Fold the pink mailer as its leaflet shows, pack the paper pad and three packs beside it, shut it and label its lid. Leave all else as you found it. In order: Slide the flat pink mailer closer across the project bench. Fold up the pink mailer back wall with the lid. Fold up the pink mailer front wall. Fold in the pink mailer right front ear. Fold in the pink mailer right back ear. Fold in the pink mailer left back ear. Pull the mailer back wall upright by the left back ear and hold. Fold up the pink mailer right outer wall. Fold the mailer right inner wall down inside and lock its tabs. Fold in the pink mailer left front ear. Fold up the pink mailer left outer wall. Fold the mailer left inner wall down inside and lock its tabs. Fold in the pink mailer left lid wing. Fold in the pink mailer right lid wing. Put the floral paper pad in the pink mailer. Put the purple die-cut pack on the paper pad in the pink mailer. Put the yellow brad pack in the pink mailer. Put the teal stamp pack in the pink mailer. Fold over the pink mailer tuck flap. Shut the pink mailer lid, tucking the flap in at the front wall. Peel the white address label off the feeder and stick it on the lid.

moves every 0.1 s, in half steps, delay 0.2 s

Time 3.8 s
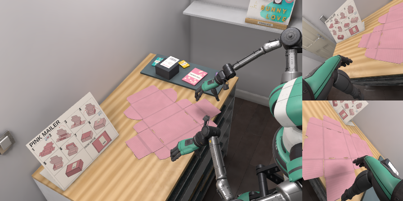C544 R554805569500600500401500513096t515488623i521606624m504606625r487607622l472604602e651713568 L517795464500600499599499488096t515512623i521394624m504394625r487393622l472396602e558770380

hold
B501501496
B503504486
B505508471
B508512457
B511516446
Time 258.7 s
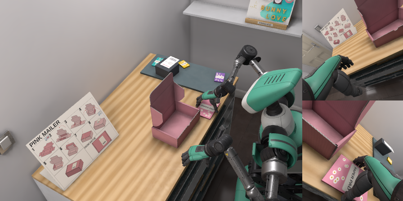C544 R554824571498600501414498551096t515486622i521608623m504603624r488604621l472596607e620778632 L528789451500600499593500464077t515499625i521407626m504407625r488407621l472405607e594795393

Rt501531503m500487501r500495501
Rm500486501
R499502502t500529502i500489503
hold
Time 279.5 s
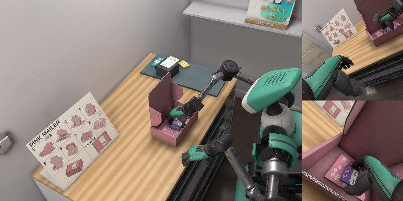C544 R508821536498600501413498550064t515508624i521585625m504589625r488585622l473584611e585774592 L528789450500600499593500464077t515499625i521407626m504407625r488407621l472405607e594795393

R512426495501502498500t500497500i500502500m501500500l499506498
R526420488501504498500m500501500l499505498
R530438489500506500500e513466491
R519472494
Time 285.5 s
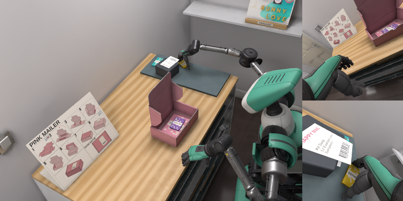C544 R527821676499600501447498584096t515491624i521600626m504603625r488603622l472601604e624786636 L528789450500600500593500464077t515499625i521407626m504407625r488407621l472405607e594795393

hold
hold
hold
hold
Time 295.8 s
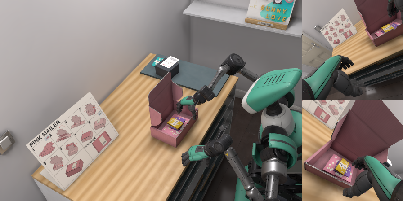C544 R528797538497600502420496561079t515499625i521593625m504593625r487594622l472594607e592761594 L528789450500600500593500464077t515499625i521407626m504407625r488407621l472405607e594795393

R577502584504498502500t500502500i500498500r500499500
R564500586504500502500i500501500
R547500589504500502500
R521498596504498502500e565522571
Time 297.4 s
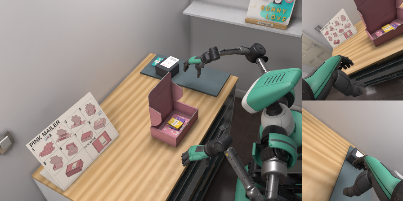C544 R534793623486599509420484557076t515502625i521592625m504592625r487593622l472594608e635780638 L528789451500600499593500464077t515499625i521407626m504407625r488407621l472405607e594795393

R483492605504500506500e513510505
R482492607504500506500e508502502
R482492607504500506500
R480492606
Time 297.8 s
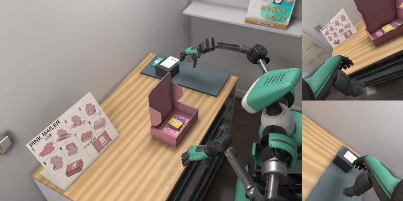C544 R531792647484598511420480556076t515502625i521592625m504592625r487593622l472594608e638783639 L528789451500600500593500464077t515499625i521407626m504407625r488407621l472405607e594795393

R480494606503500504500
R481492605504498504500
R483492599504500506500
R490494560
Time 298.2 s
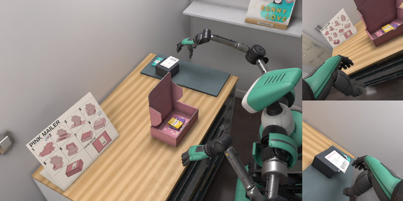C544 R527791671482597513420478555076t515502625i521592625m504592625r487593622l472594608e633783638 L528789451500600499593500464077t515499625i521407626m504407625r488407621l472405607e594795393

R495498520
R498496499502500501500
hold
hold
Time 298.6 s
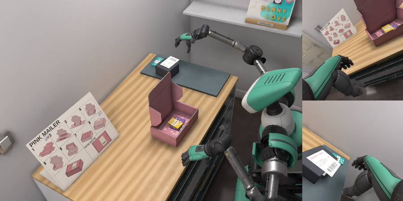C544 R525790679480597514420476555076t515502625i521592625m504592625r487593622l472594608e631783637 L528789451500600499593500464077t515499625i521407626m504407625r488407621l472405607e594795393

B505497504
B513491512
B521484519
B527480524
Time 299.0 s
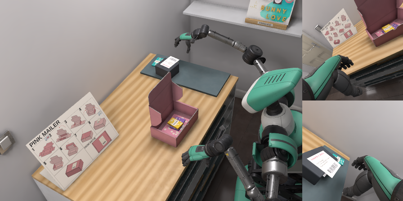C544 R521789678479597514419475554076t515502625i521592625m504592625r487593622l472594608e627783639 L528789450500600500594500466077t515499625i521407626m504407625r488407621l472405607e594795394

B530479526
B529480526
B526482524
B520486518
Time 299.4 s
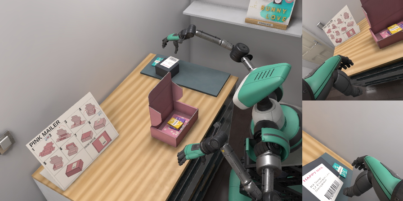C544 R498791680479597512416476548076t515502625i521592625m504592625r487593622l472594608e608783648 L522789453500600499596499473077t515499625i521407626m504407625r488407621l472405607e593795401

B511492510
hold
hold
hold
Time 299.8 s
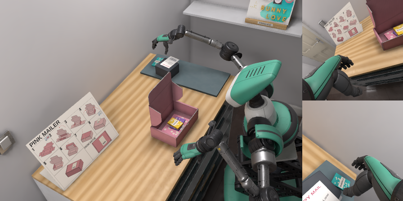C544 R488791679479597511414476545076t515502625i521592625m504592625r487593622l472594608e598783651 L520789454501600499597499477077t515499625i521407626m504407625r488407621l472405607e593795404

hold
hold
hold
hold
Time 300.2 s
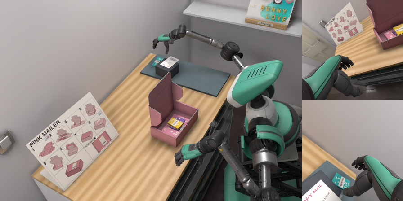C544 R488790679478597511414476545076t515502625i521592625m504592625r487593622l472594608e598783651 L520789453500600499597500477077t515499625i521407626m504407625r488407621l472405607e593795404

hold
hold
hold
R486508529498500495500t500499500r500498500l500499501
R472518555494500490500t500504500i500497500m500499500
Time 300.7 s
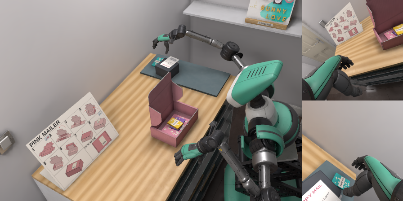C544 R489790679478597511414476545076t515502625i521592625m504592625r487593622l472594608e598783651 L520789453500600499597500476077t515499625i521407626m504407625r488407621l472405607e593795404

R468530554493500487500t500501500i500498500
R477538542494500486500t500502500i500498500m500499500
R488546523492500485500t500507500i500495500m500496500
R496554507492500485500t500500499i500501500m500499500
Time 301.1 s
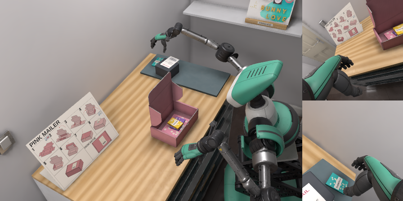C544 R484795688486599507412485545072t515503625i521590625m504591625r487591622l472593608e584780643 L520789453500600499597500477077t515499625i521407626m504407625r488407621l472405607e593795404

R499554502496500487500t500498500i500502500
R500552500497500492500
R501550498498500495500t500498500
R503546499498500495500
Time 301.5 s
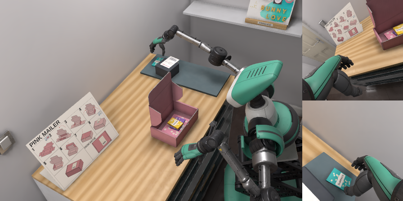C544 R484807690497600501411496546071t515504624i521590625m504590625r487591622l472593608e577783638 L520789453500600499597500477077t515499625i521407626m504407625r488407621l472405607e593795404

R501528498
R500508500
hold
hold
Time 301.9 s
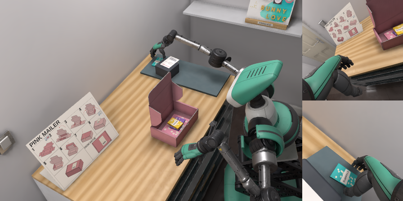C544 R484815689500600500411500546072t515503624i521590625m504590625r487591622l472593608e578786639 L520789453500600499597500476077t515499625i521407626m504407625r488407621l472405607e593795404

hold
hold
R501502498
R503506499
R503510499
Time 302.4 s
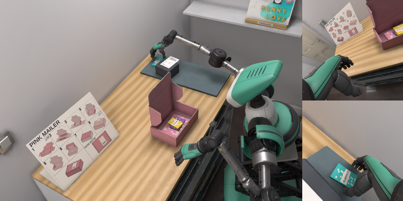C544 R484815689499600500411499546072t515503624i521590625m504590625r487591622l472593608e578786640 L520789453500600499597500476077t515499625i521407626m504407625r488407621l472405607e593795404

R501510498
R503512499
R504512497
R503510499
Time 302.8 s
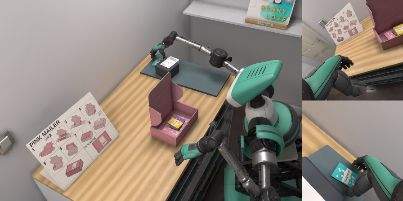C544 R484817689499600501411499546072t515503624i521590625m504590625r487591622l472593608e580787641 L520789453500600500597500476077t515499625i521407626m504407625r488407621l472405607e593795404

R502510501
R501510498
R501510498
R500510500
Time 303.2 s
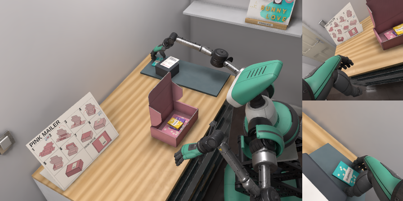C544 R484820689499600500411499546072t515503624i521590625m504590625r487591622l472593608e582789643 L520789453500600500597500476077t515499625i521407626m504407625r488407621l472405607e593795404

R500510500
R500510500
R500500500
hold
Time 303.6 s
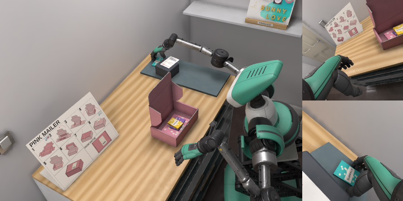C544 R484821689499600500411499546072t515503624i521590625m504590625r487591622l472593608e582789643 L520789453500600500597500476077t515499625i521407626m504407625r488407621l472405607e593794404

hold
hold
Rm500501500
hold
Rt500506500i500494500m500494500r500495500l500491501
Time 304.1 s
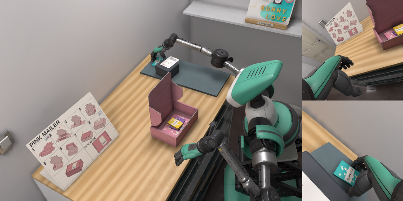C544 R484821689499600500411499546073t515503624i521590625m504590625r487591622l472593608e582789643 L520789453500600500597500477077t515499625i521407626m504407625r488407621l472405607e593795404

Rt500512500i500489500m500488500r500490500l500485501
Rt500512500i500488500m500488500r500489500l500486501
Rt500512500i500488500m500488500r500488500l500495500
Rt500499500i500500499m500498500r500495500l500496500
R499500502t500505500i500499500m500501500r500497500l500499500
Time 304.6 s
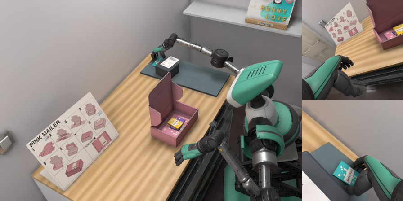C544 R484821689500600500411499546054t515511624i521579626m504579625r487580622l472577609e582789643 L520789453500600500597500476077t515499625i521407626m504407625r488407621l472405607e593795404

Rt500512499i500497499m500500499
Rt501517498i500493499m500498499l500501500
Rt500515498m500497499r500498499
Rt500516498i500491499m500494499l500498500
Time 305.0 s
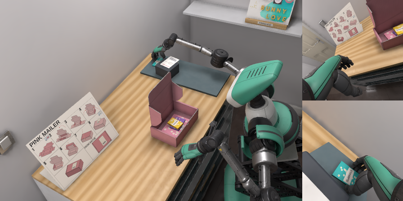C544 R484821689500600500411499546051t516513624i521579625m504579625r487577622l472576609e582789643 L520789453500600500597500476077t515499625i521407626m504407625r488407621l472405607e593795404

Rt500515498
R500502500
hold
hold
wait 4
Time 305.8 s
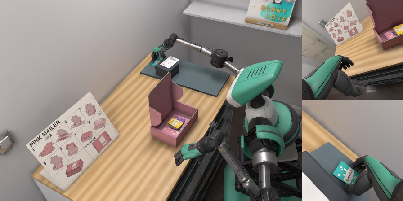C544 R484821689500600500411500546051t516513624i521578625m504578625r487577622l472574609e581789643 L520789453500600500597500476077t515499625i521407626m504407625r488407621l472405607e593795404

R500482500501500503500
R499460502
R499440502504500506500
R501428498506500510500t499515498
R506422496506500514500
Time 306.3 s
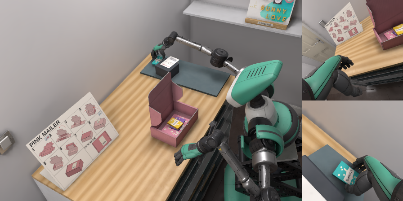C544 R484814689497600501411497545051t516513624i521578625m504578625r487577622l472574609e581786642 L520789453500600499597500477077t515499625i521407626m504407625r488407621l472405607e593795404

R510420489509500518500
R515422479510500521500
R522430466511500519500e561496535
R531452444505500512500e562498532
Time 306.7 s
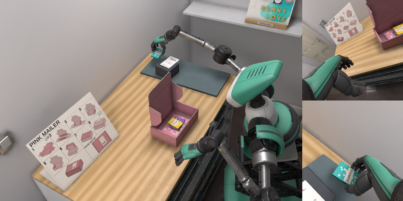C544 R485797687484598508412483545051t515513624i521578625m504578625r487577622l472574609e589784647 L520789453500600499597500476077t515499625i521407626m504407625r488407621l472405607e593795404

R537478422
R542496409498500499500
R542504403498500495500
R543506401496500494500
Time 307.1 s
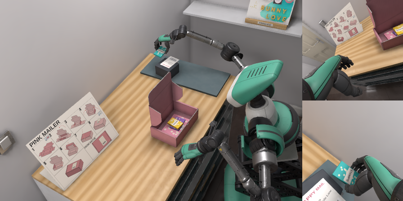C544 R492790672479597511414476545051t515513624i521578625m504578625r487577622l472574609e602785653 L520789453500600500597500477077t515499625i521407626m504407625r488407621l472405607e593794404

R544504399496500494500
R546504400496502494500
R543504401495500493500e513492500
R543506401495500493500
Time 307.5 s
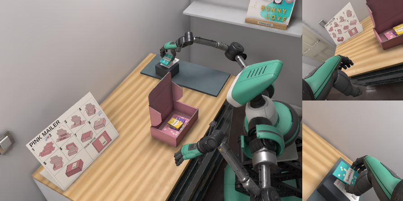C544 R502791651481598510414479546051t515513624i521578625m504578625r487577622l472574609e607786655 L520789453500600500597500476077t515499625i521407626m504407625r488407621l472405607e593794404

R543504401497500492500
R543504401497500492500
R543504401496500494500
R543504401496500494500
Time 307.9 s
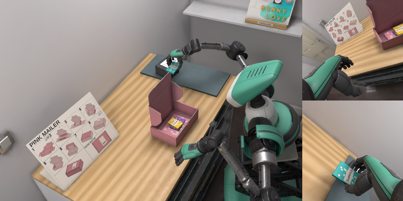C544 R511792629485599508413483547051t515513624i521578625m504578625r487577622l472574609e608785655 L520789453500600499597500476077t515499625i521407626m504407625r488407621l472405607e593794404

R543504401497500492500e471478486
R542504400497500492500e469470482
R543504401496502494500
R543504401496502494500
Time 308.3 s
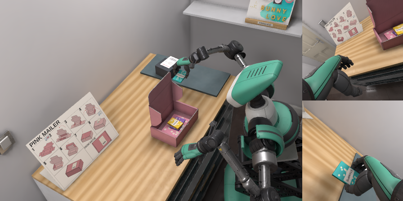C544 R521793608489599506413487547051t515513624i521578625m504578625r487577622l472574609e603780652 L520789453500600499597500476077t515499625i521407626m504407625r488407621l472405607e593795404

R542504403496500494500
R542502403496500494500e455462464
R542502403498500495500e464446457
R542502403498500495500e463444450
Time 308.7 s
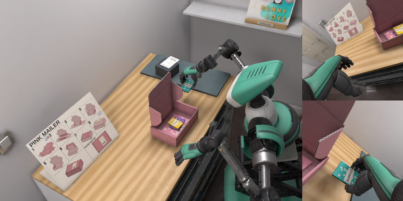C544 R530794586492600504413491549051t515513624i521578625m504578625r487577622l472574609e593774646 L520789453500600499597500476077t515499625i521407626m504407625r488407621l472405607e593795404

R540504404496500494500e464446443
R523502406496502494500e464444435
R500502411e459454430
R473502412497500496500e452470426
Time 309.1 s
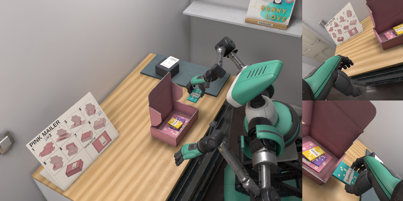C544 R538795565496600503413495549051t515513624i521578625m504578625r487577622l472574609e586761634 L520789453500600499597500477077t515499625i521407626m504407625r488407621l472405607e593795404

R448504416497500496500e448484422
R431506423497500496500e449494423
R423506430e454500423
R415510441e460508433
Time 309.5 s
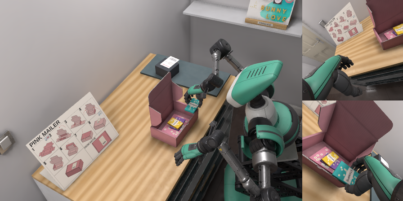C544 R529796547499600502413498550051t515513624i521578625m504578625r487577622l472574609e575757616 L520789453500600499597500477077t515499625i521407626m504407625r488407621l472405607e593795404

R414514457e466512443
R442510477
R478502495
hold
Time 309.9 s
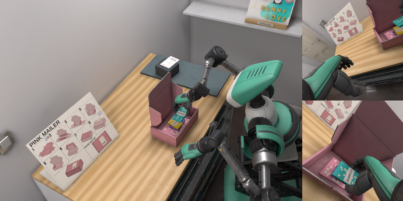C544 R513799537499600502413499550051t515513624i521578625m504578625r487577622l472574609e568758604 L520789453500600500597500477077t515499625i521407626m504407625r488407621l472405607e593794404

hold
hold
hold
R486522506
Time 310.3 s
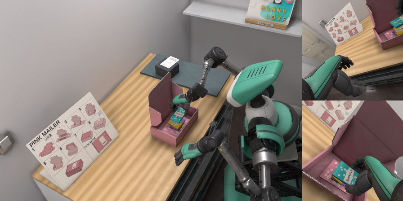C544 R512798537498600501413498550051t515513624i521578625m504578625r487577622l472574609e567758604 L520789453500600499597500476077t515499625i521407626m504407625r488407621l472405607e593794404

R474544512
R476554512
R485552508
R493548505
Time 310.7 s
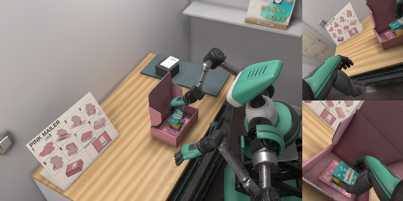C544 R508806539499600501413498550051t515513624i521578625m504578625r487577622l472574609e565762605 L520789453500600500597500477077t515499625i521407626m504407625r488407621l472405607e593794404

R499538502e495514506
R502528501e498506504
R500520500t499511499i499493500m500497500r501499500e498506504
R500508500t500504500i500498500m500499500e500500500
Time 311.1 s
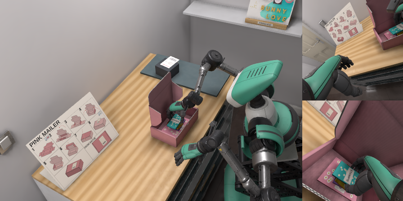C544 R507815539498600501413498550051t515513624i521578625m504578625r487577622l472574609e564765607 L520789453500600499597500476077t515499625i521407626m504407625r488407621l472405607e593795404

Rt500499500i500501500m500501500r500501500l500501500
Ri500501500m500501500r499501500l500502500
R500504500t500499500i500502500m500502500r499502500l500503500
Rt500498500i500502500m500503500r500503500l500503500
Rt500495500i500506500m500507500r500507500l500507500
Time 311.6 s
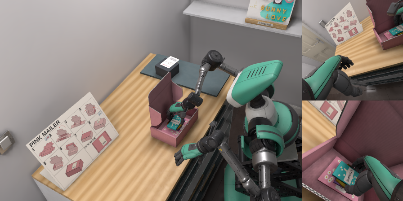C544 R507816539498600501413498550055t515510624i521580625m504579625r487579622l472576609e564765607 L520789453500600500597500476077t515499625i521407626m504407625r488407621l472405607e593795404

Rt500492500i500510500m500511500r500509500l500511500
Ri500510500m500510500
Rm500507500l501504500
Rt500501500i500501500m501500500l501501500
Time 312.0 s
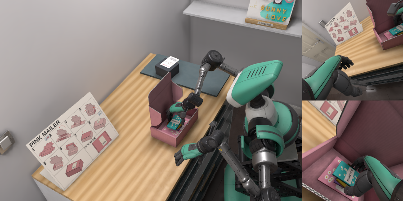C544 R507816539498600501413498550072t515503624i521590625m504590625r487588622l472588609e564766607 L520789453500600500597500476077t515499625i521407626m504407625r488407621l472405607e593795404

Rt500502500i500498500m500497500r501501500l500502499
Rt500502500i500497500
Rt500502500
hold
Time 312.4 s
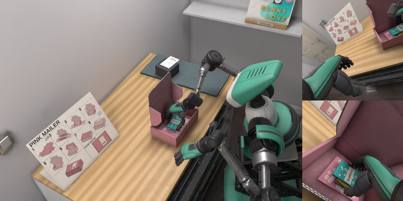C544 R507816539498600501413498550071t515504624i521590625m504589625r488589622l473588610e564766606 L520789453500600500597500476077t515499625i521407626m504407625r488407621l472405607e593795404

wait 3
R509470496i500499500
R521440490
R540430482
R556438481
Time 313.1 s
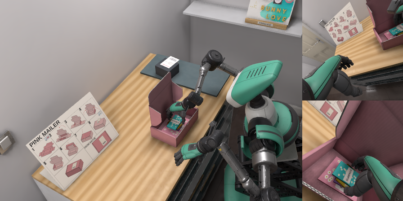C544 R509810538498600501413498550068t515505624i521588625m504589625r488589622l474587610e565763606 L520789453500600499597500476077t515499625i521407626m504407625r488407621l472405607e593795404

R566450493e521470506
R568460512e527474522
R565476540e530486547
R560492564e535500569
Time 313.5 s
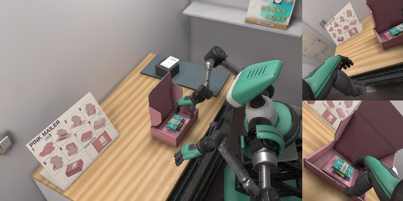C544 R522799537498600501413498550068t515505624i521588625m504588625r488589622l474587610e570757607 L520789453500600500597500476077t515499625i521407626m504407625r488407621l472405607e593794404

R558498576e541506579
R559500579e544512581
R560498580e550516579
R556500575e551518573
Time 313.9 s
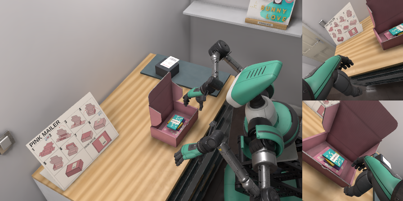C544 R535798552498600500413498549068t515505624i521588625m504588625r488589622l474587610e578758623 L520789453500600500597500476077t515499625i521407626m504407625r488407621l472405607e593795404

R535500547
R512500517
hold
hold
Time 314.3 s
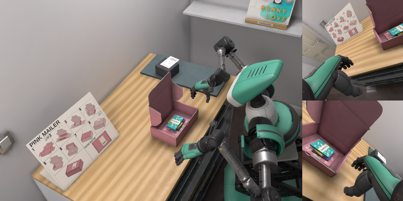C544 R543797562498600500413498550068t515505624i521588625m504588625r488589622l474587610e585761633 L520789453500600499597500476077t515499625i521407626m504407625r488407621l472405607e593794404

R500498500 L502496501
R503484499e487510500 L504484500e504488500
R504466500e477510497 L505466498501500503500e512466499
R504452500501500503500e478500495 L505450498e514446498
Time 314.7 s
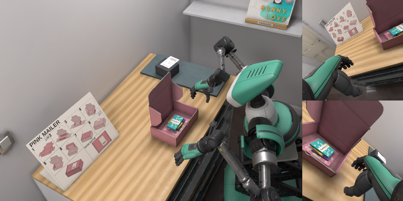C544 R543796562498600501413498550068t515505624i521588625m504588625r488589622l474587610e584761633 L520788453500600500597500476077t515499625i521407626m504407625r488407621l472405607e593793404

R504446500e486490493 L504444500e512438499
R502446501e496478494 L502446501e506440501
R497458501e504472496 L499458502e507448499
R496468500e506472496 L496468500e509454500
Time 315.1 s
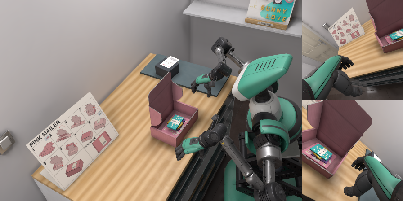C544 R544784562497600501413497550068t515505624i521588625m504588625r488589622l474587610e581759631 L521776453499600500597501477077t515499625i521407626m504407625r488407621l472405607e595781404

R496478500499500497500e507476499 L496476500498500499500e510458498
R496490500e508482502 L495490502e512466499
R497500501 Le508482497
L500504500501500498500e503498499
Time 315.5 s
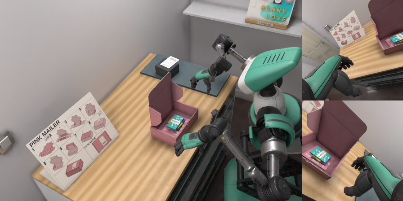C544 R543779562499600501413499550068t515505624i521588625m504588625r488589622l474587610e583754631 L520771453500600499597500476077t515499625i521407626m504407625r488407621l472405607e597772404

Le500502500
Le499500502
hold
L502496501
